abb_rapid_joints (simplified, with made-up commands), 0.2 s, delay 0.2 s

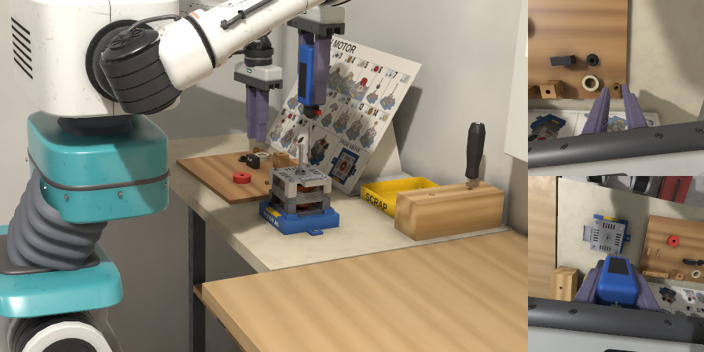R joints 115 3 -98 74 -64 91 -112, 454 40 233, 0 0 -100, -3 100 0, 42. L joints 92 59 -100 80 -88 82 -149, 512 409 54, 0 0 -100, -18 98 0, 23. Torso joints 329. Base. Camera -267 -1302 575, 40 86 -31, 91 -42 2
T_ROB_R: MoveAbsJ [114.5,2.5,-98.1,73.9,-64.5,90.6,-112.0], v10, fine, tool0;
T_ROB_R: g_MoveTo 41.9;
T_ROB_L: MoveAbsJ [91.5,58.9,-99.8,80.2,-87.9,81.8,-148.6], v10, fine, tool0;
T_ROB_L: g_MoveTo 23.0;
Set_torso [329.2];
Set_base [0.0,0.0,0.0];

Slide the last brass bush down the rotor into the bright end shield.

T_ROB_R: MoveAbsJ [115.4,2.3,-97.4,73.1,-63.9,91.7,-112.3], v20, fine, tool0;
T_ROB_R: g_MoveTo 27.8;
T_ROB_L: MoveAbsJ [91.5,58.9,-99.8,80.2,-87.9,81.7,-148.6], v10, fine, tool0;
Set_base [-0.1,0.0,0.0];
